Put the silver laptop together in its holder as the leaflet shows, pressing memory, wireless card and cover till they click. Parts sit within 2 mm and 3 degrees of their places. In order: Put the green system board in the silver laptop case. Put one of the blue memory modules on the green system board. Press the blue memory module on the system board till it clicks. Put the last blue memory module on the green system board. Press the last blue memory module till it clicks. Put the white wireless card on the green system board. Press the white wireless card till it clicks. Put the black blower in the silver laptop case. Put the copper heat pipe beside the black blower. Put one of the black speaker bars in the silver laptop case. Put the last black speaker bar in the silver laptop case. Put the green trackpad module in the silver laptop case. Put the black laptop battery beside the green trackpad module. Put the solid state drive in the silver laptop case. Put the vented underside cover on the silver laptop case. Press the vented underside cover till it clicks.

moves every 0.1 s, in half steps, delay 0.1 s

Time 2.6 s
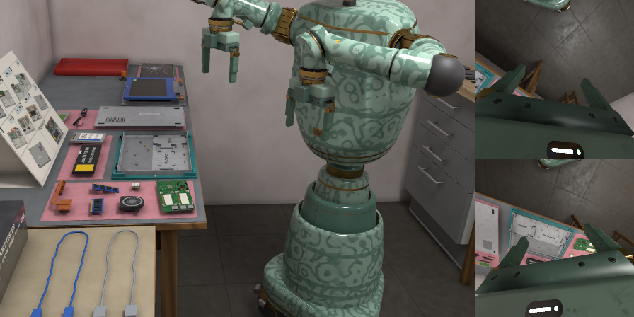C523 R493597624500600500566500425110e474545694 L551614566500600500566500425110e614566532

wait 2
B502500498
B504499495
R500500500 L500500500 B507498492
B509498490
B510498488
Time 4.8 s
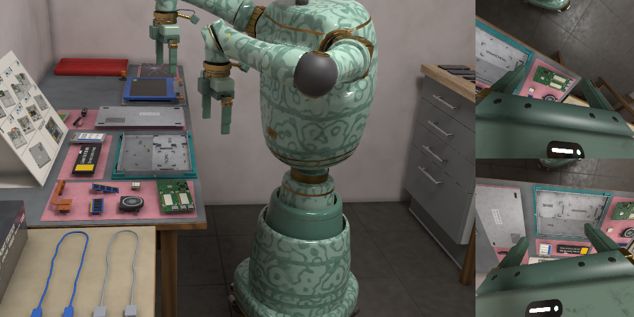C523 R452597643500600500543500410110e453545714 L491614571500600500542500409110e545566521

B526494470
B526494470
B525495471
B524495472
B523495473
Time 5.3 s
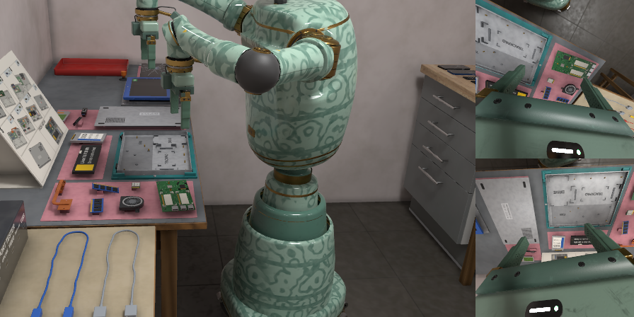C523 R436597655500600500531500405110e445545727 L466614579500600500531500405110e510566522

B523495474
B522495475
B520495476
B519496478
B517496480
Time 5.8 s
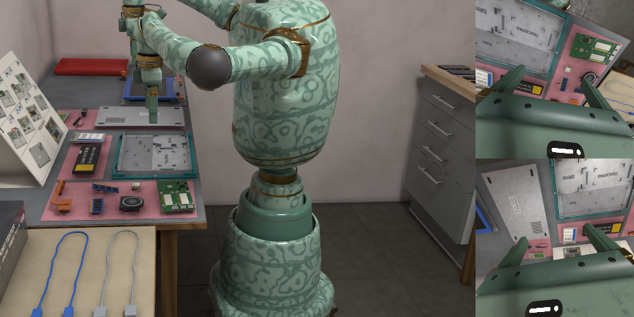C523 R426597664500600500523500403110e442545734 L449614586500600500522500403110e490566526

B515497482
B514497484
B512498486
B510498489
B508498491
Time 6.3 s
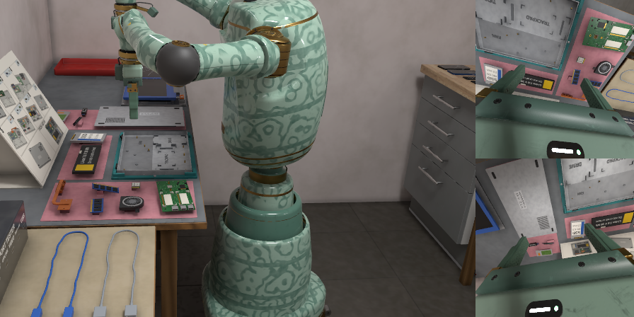C523 R419597671500600500517500401110e439545740 L437614592500600500516500401110e474566529

B506499493
B504499495
hold
hold
hold
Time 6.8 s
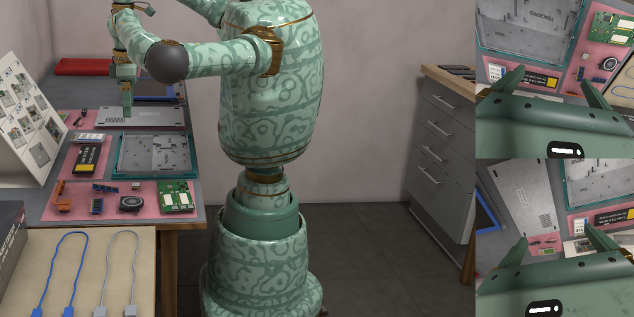C523 R417597674500600500515500401110e438545743 L434614594500600500514500401110e468566531

hold
hold
hold
R502490501e504490499 L502490500e504472501
R504472501e508474500 L502472500e511434503
R504458501e512460497 L502456501e516416506
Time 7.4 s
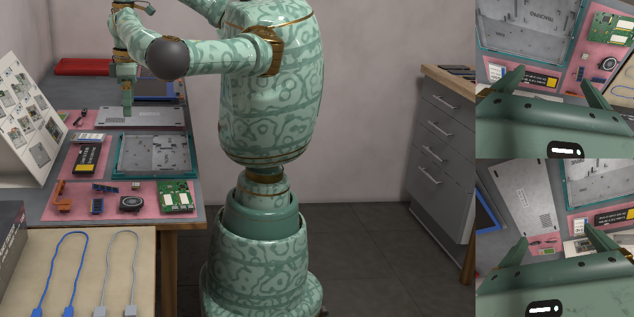C523 R417596674500600500515500401110e439544743 L434613594500600500514500401110e469564531

R502454500e512456497 L504454501500500502500e517418508
R500462500e509460496 L502462500e515430509
R498476499e507466496 L498476499500500500500e509442510
Le504468507
hold
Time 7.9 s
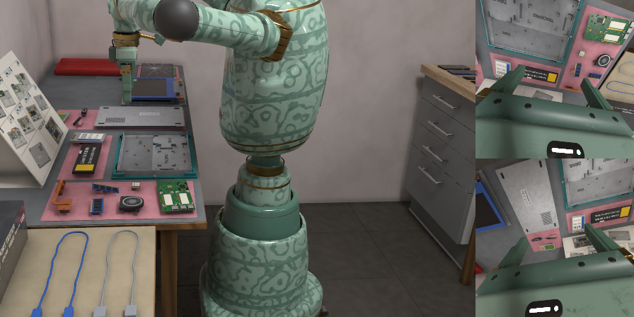C523 R417586674500600500515500401110e441534742 L434603594499600500515500401110e472544533

hold
R500498500
R502498501
hold
L501502498502504500500
